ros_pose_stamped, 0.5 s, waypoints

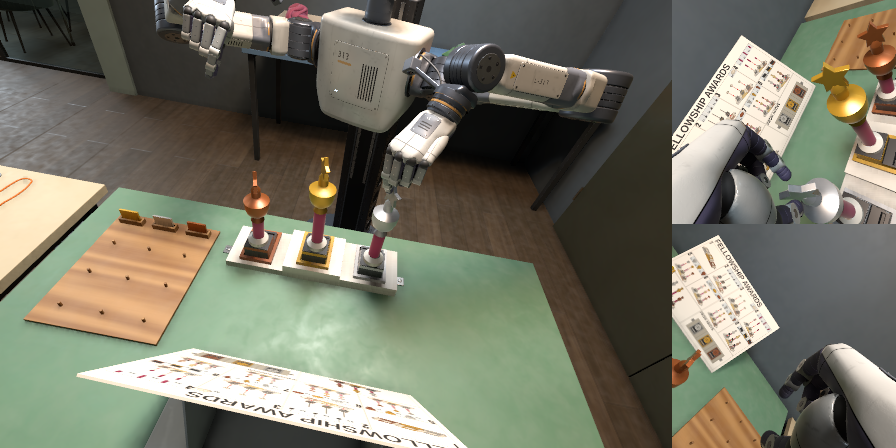R 538 -129 1172, 40 -2 -91, 75 58 31, 22, tips 15 21 124, 15 73 126, 6 43 74, -10 40 66, -21 39 59. L 506 261 1064, 0 0 -100, -95 31 0, 11, tips 14 -28 124, 15 -64 125, 7 -44 72, -9 -40 63, -22 -39 57. Base. Camera 1009 351 1417, -67 -26 -69, -46 88 12
right_pose: {position: {x: 0.5375, y: -0.1290, z: 1.1716}, orientation: {x: 0.450, y: 0.869, z: 0.084, w: 0.189}}
right_gripper: {position: 0.0216}
right_thumb: {thumb_x: 0.0150, thumb_y: 0.0213, thumb_z: 0.1241}
right_index: {index_x: 0.0151, index_y: 0.0726, index_z: 0.1257}
right_middle: {middle_x: 0.0065, middle_y: 0.0431, middle_z: 0.0740}
right_ring: {ring_x: -0.0101, ring_y: 0.0400, ring_z: 0.0657}
right_little: {little_x: -0.0212, little_y: 0.0394, little_z: 0.0593}
left_pose: {position: {x: 0.5058, y: 0.2612, z: 1.0641}, orientation: {x: 0.585, y: -0.811, z: -0.001, w: 0.002}}
left_gripper: {position: 0.0108}
left_thumb: {thumb_x: 0.0142, thumb_y: -0.0281, thumb_z: 0.1238}
left_index: {index_x: 0.0153, index_y: -0.0644, index_z: 0.1254}
left_middle: {middle_x: 0.0066, middle_y: -0.0436, middle_z: 0.0720}
left_ring: {ring_x: -0.0094, ring_y: -0.0402, ring_z: 0.0631}
left_little: {little_x: -0.0215, little_y: -0.0390, little_z: 0.0574}
base: {forward: 0.0000, left: 0.0000, turn_left: 0.000}

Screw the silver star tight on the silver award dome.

right_pose: {position: {x: 0.5383, y: -0.1291, z: 1.1713}, orientation: {x: 0.450, y: 0.869, z: 0.083, w: 0.188}}
right_gripper: {position: 0.0217}
right_thumb: {thumb_x: 0.0151, thumb_y: 0.0207, thumb_z: 0.1242}
right_index: {index_x: 0.0150, index_y: 0.0724, index_z: 0.1257}
right_middle: {middle_x: 0.0063, middle_y: 0.0433, middle_z: 0.0735}
right_ring: {ring_x: -0.0102, ring_y: 0.0400, ring_z: 0.0658}
right_little: {little_x: -0.0216, little_y: 0.0394, little_z: 0.0594}
left_pose: {position: {x: 0.5067, y: 0.2612, z: 1.0634}, orientation: {x: 0.928, y: -0.372, z: 0.000, w: 0.000}}
left_gripper: {position: 0.0103}
left_thumb: {thumb_x: 0.0144, thumb_y: -0.0279, thumb_z: 0.1238}
left_index: {index_x: 0.0151, index_y: -0.0646, index_z: 0.1254}
left_middle: {middle_x: 0.0066, middle_y: -0.0435, middle_z: 0.0738}
left_ring: {ring_x: -0.0098, ring_y: -0.0404, ring_z: 0.0658}
left_little: {little_x: -0.0215, little_y: -0.0393, little_z: 0.0592}
